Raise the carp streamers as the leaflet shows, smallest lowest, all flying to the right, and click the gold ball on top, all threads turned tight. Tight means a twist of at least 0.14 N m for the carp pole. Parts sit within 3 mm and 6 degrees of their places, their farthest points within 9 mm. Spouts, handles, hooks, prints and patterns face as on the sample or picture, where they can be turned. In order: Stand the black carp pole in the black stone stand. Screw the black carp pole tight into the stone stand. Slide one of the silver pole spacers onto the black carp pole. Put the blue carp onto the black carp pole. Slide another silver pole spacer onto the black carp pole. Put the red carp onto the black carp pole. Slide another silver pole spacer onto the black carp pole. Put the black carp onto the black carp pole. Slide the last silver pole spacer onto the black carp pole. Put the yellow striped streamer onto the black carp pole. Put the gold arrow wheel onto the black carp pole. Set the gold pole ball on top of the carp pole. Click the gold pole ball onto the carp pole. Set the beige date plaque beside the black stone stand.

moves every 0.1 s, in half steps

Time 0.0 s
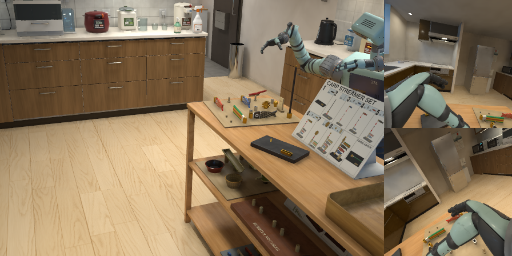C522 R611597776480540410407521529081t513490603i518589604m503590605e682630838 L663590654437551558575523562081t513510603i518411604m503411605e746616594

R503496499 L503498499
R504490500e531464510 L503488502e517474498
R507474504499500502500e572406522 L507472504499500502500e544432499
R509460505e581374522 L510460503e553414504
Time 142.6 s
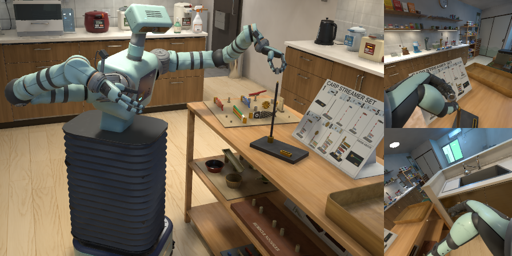C522 R464590534585540535529521406081t513490603i518589604m503590605e359599571 L592592646503574433400500496013t513474604i520449605m506447605e540601732

L500518475502500501500
L499522477
L500522488
L498522499501500498500
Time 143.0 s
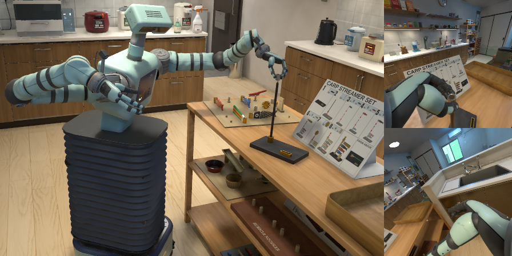C522 R464590534585540535529521407081t513490603i518589604m503590605e359599571 L593597642503574433400500496013t513474604i520449605m506447605e541603728

L498520503
L498520503
L496522503
L498528503
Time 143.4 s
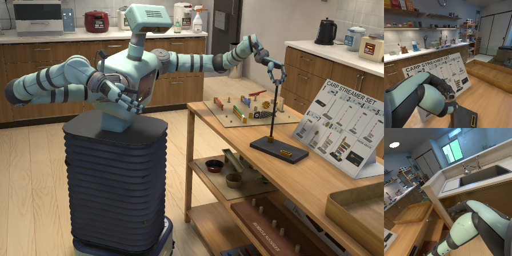C522 R464590534585540535529521407081t513490603i518589604m503590605e359599571 L593602642503575434400500496013t513474604i520449605m506447605e540606730

L498548503
L498566503
L498578503
L498586503
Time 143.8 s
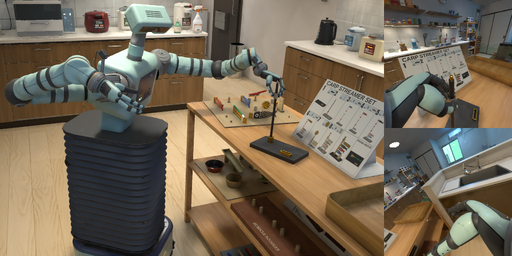C522 R464590534585540535529521407081t513490603i518589604m503590605e359599571 L593619642503575433400500496013t513474604i520449605m506447605e539615732

L498588503
L498588503
L498588503
L498588503
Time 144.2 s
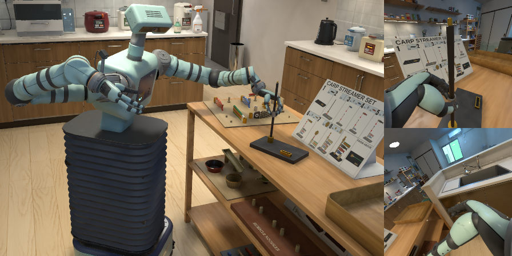C522 R464590534585540535529521407081t513490603i518589604m503590605e359599571 L593639642503575433400500496013t513474604i520449605m506447605e536627734

L498586503
L498582503
L498564503
L498544503
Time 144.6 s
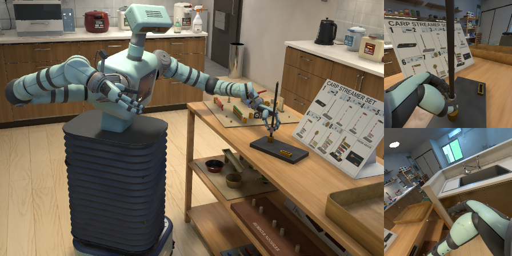C522 R464590534585540535529521407081t513490603i518589604m503590605e359599571 L593656642503575433400500496013t513474604i520449605m506447605e532637735

L498530503
L498518503
L498508503
hold
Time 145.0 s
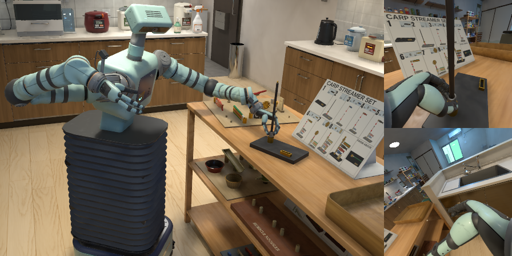C522 R464590534585540535529521407081t513490603i518589604m503590605e359599571 L593660642503575433400500496013t513473604i520449605m506447605e531639735

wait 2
Lt500498500i500502500m500501500
L498494503t500501500i500501500m500501500
Li500499500m500499500
Lt500502500i500498500m500498500
Lt500502500i500498500m500497500
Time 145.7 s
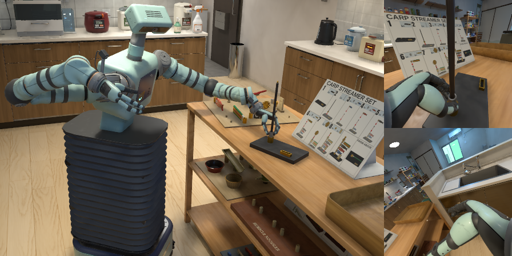C522 R464590534585540535529521407081t513490603i518589604m503590605e359599571 L593660643503575434400500496016t513475604i521447606m506446605e531639735

Lt500503500i500497500m500497500
Lt500506500i499493500m500494500
Lm500496500
hold
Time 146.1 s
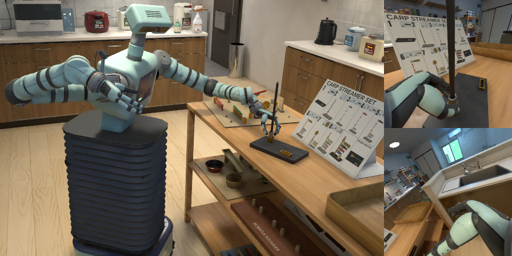C522 R464590534585540535529521407081t513490603i518589604m503590605e359599571 L593659643503575434400500496027t513480604i520441606m506440605e531639735

Li500498499
hold
hold
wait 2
L499494506
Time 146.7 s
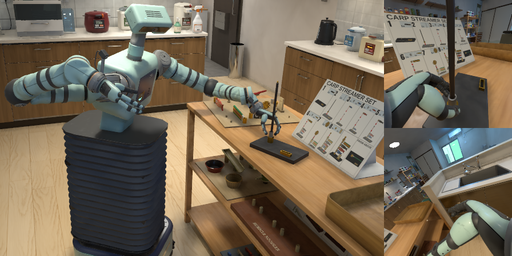C522 R464590534585540535529521407081t513490603i518589604m503590605e359599571 L593659643503575433400500496029t513481604i520439605m506440605e531639735

L498488515
L498480529
L496472544
L495472545
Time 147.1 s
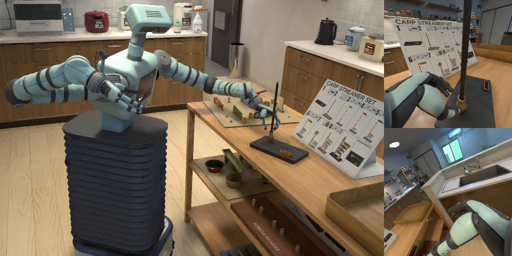C522 R464590534585539535529521407081t513490603i518589604m503590605e359599571 L592655650503575433400500495029t513481604i520439605m506440605e530638740

L497480535
L498486520
L498492508
hold
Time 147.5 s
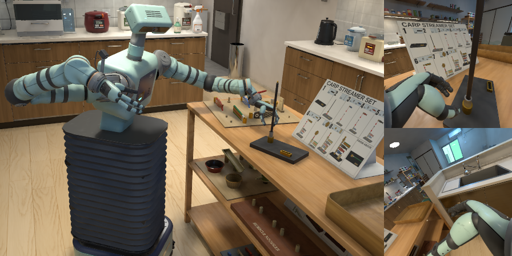C522 R464590534585540535529521407081t513490603i518589604m503590605e359599571 L592653653503575433400500496029t513481604i520439605m506440605e530636744

hold
hold
L499490513t500502500i500499500m500498500
L498480529497502501500
L497470555493506501500
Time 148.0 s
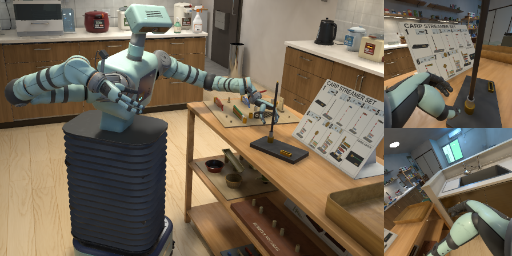C522 R464590534585540535529521407081t513490603i518589604m503590605e359599571 L592651656503574433400500496031t513482604i520438605m506439605e529635747

L496460578493506501500
L496460594493504501500
L498464602493504501500
L499472605494502499500
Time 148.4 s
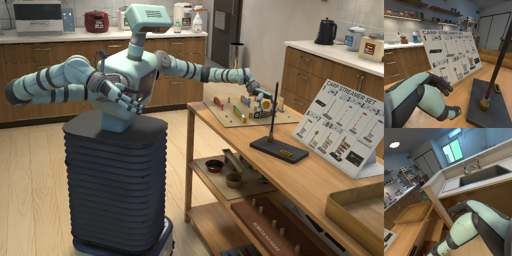C522 R464590535585539535529521407081t513490603i518589604m503590605e359599571 L591644675500570429400500500032t513483604i520438605m506438605e522628764

L500480607496500500500
L499488609497498501500
L499494609497496501500
L499498609497496501500
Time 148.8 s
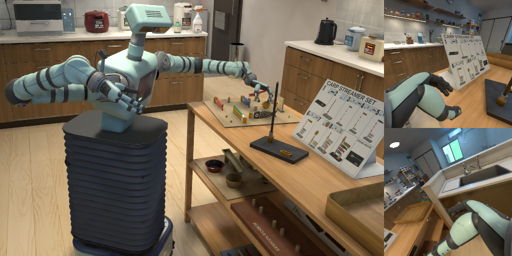C522 R464590535585539535529521407081t513490603i518589604m503590605e359599570 L592641699501568427400500498032t513483604i520438605m506438605e511620778

L499502609498496499500
L497506608500496500500
L497508608500496500500
L495512607500494500500
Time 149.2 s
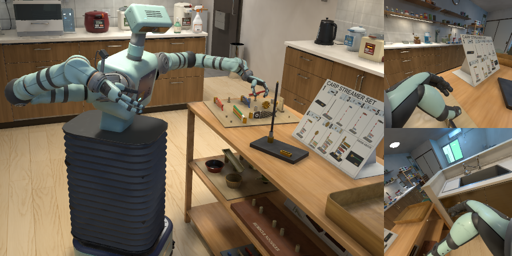C522 R464590535585540535529521407081t513490603i518589604m503590605e359599570 L591642723504567426400500495032t513483604i520438605m506438605e500616786

L495514605
L492516605502496501500
L490520604
L490522604504498500500
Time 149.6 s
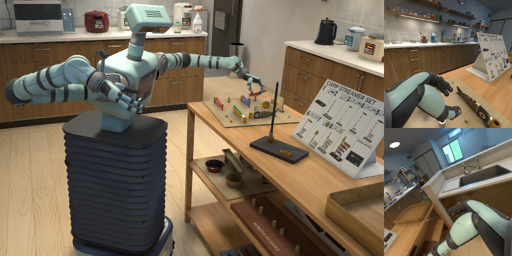C522 R464590535585540535529521407081t513490603i518589604m503590605e359599570 L590646747506568426400500492032t513483604i520438605m506438605e492619790

L488522603504500500500
L484524603504502500500
L480524601504504500500
L476526601506506501500
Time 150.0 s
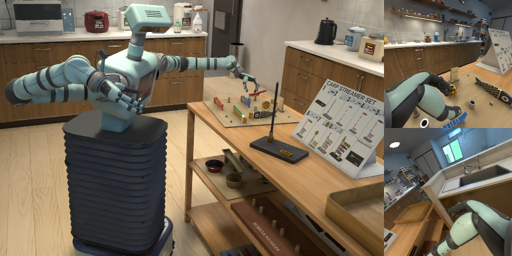C522 R464590535585540535529521407081t513490603i518589604m503590605e359599570 L587652770506570428400501493032t513483604i520438605m506438605e489624790

L473526597506508501500
L473524590506510501500
L473522581506512501500e539508478
L478516556505510503500e539504478
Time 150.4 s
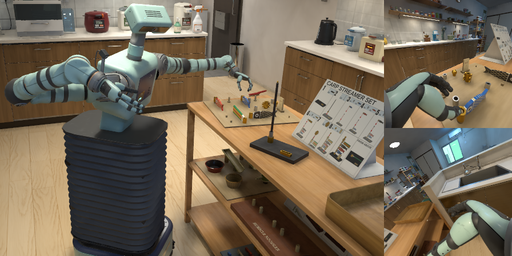C522 R464590535585540535529521406081t513490603i518589604m503590605e359599570 L581657791501572431400501500032t513483604i520438605m506438605e494626787

L485510531503506502500
L491506511503504502500
L496500503
L498496499
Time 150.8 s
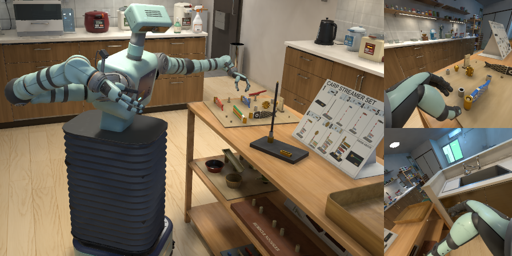C522 R464590535585540535529521406081t513490603i518589604m503590605e359599570 L579659795498573432400500503032t513483604i520438605m506438605e498626785

hold
L499498497
L499504490
L498510483
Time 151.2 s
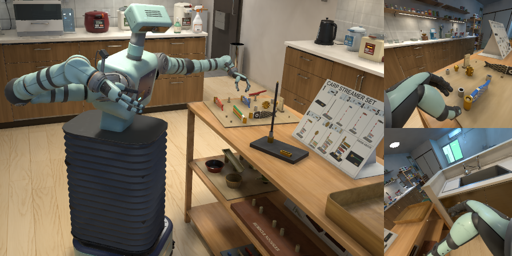C522 R464590535585540535529521406081t513490603i518589604m503590605e359599570 L579659795498574432400500503032t513483604i520438605m506438605e497626785

L498518471
L497526460500502500500
L497524464
L497518473
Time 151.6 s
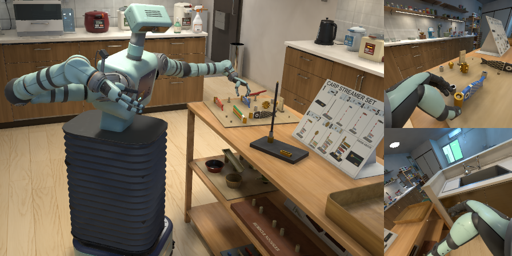C522 R464590535585540535529521406081t513490603i518589604m503590605e359599570 L579665788497574432400499504032t513483604i520438605m506438605e493631786

L498512478
L498508483
hold
hold
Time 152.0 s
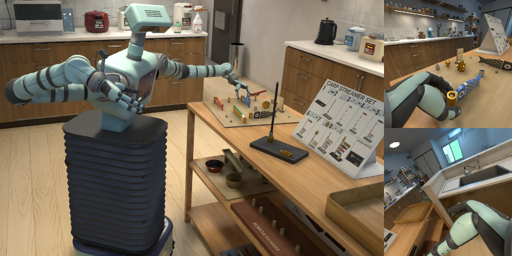C522 R464590535585540535529521406081t513490603i518589604m503590605e359599570 L579668784497574432400499504032t513483604i520438605m506438605e491633786

hold
hold
L498498499
L499496497
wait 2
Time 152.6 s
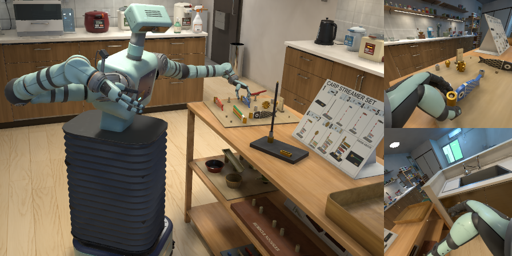C522 R464590535585540535529521406081t513490603i518589604m503590605e359599570 L579668784497574432400499504032t513483604i520438605m506438605e491633786

hold
L497498501
L496498503t500497500i500502500m500503500
Lt500495500i500504500m500505500
Lt500495500m500505500
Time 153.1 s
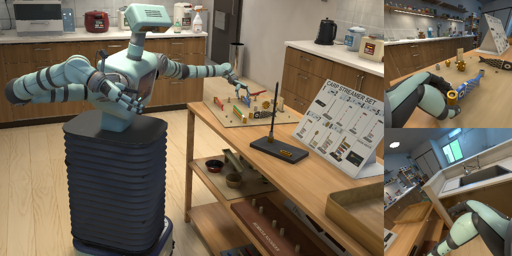C522 R464590535585540535529521406081t513490603i518589604m503590605e359599570 L579668784497574432400499504026t513480604i520441605m506442605e491633786

Lt500496500i500504500m500505500
Lt500496500i500504500m500505500
Lt500496500i500504500m500505500
Lt500496500i500504500m500506500
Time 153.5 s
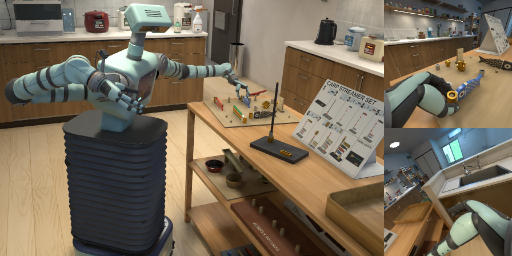C522 R464590535585540535529521406081t513490603i518589604m503590605e359599570 L579668784497574432400499504017t513476605i520445605m506446606e491633786

Lt499501500i500504500m499501499
Li500504500m499500499
Li500504500
Lt500496499i499500500m500503499
Lt501491498i499502499m500505499
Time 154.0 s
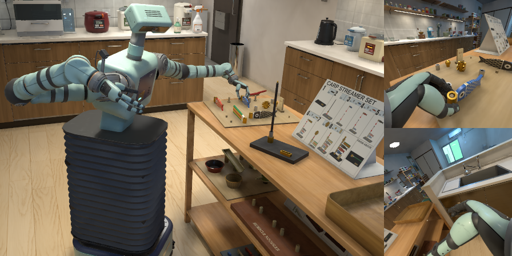C522 R464590535585540535529521406081t513490603i518589604m503590605e359599570 L579668784497574432400500504017t512477604i520448606m505447605e491633786

hold
Lt501491498i500504498m500505498
Lm500506498
Lt500491498
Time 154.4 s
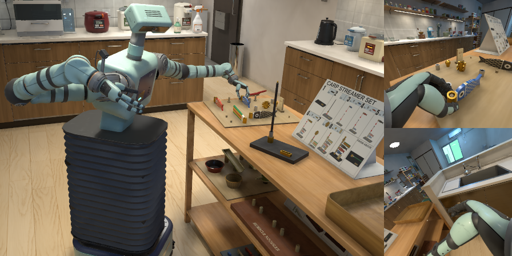C522 R464590535585540535529521406081t513490603i518589604m503590605e359599570 L579668784497574432400499504014t513475604i520448605m505447605e491633786

Li499504499
L498494499t500489497m499506497
L498484499t501488496i499505499m499507497
L497472501
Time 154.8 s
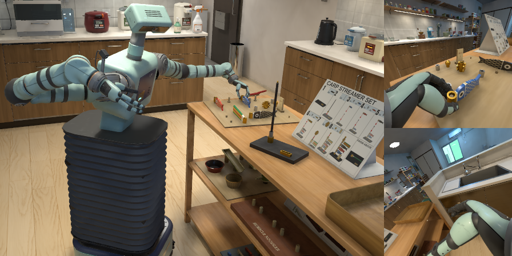C522 R464590535585540535529521406081t513490603i518589604m503590605e359599570 L579667784497574432400499504014t513474604i520448605m505448605e491633786

L497456501t501488496i499506498
L497444498t500487496i499507498m500508497
L497450498
L498464499t500486496
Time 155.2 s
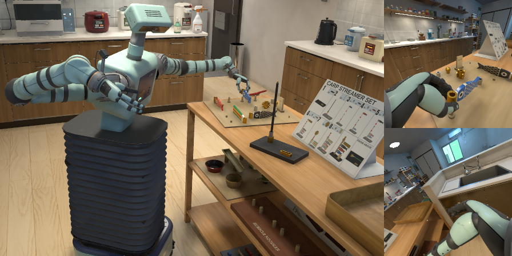C522 R464590535585540535529521406081t513490603i518589604m503590605e359599570 L579657784497574433400499504013t513474604i520449605m505448605e490628789

L500480500t500485495
L498492499
L498496499498500499500
hold
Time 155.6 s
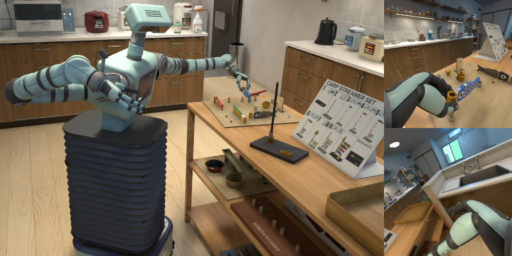C522 R464590535585540535529521406081t513490603i518589604m503590605e359599570 L579655784497573432400500504013t513474604i520449605m505448605e490627789

L499496497
L502494488500502500500
L510490474
L524482449500504500500
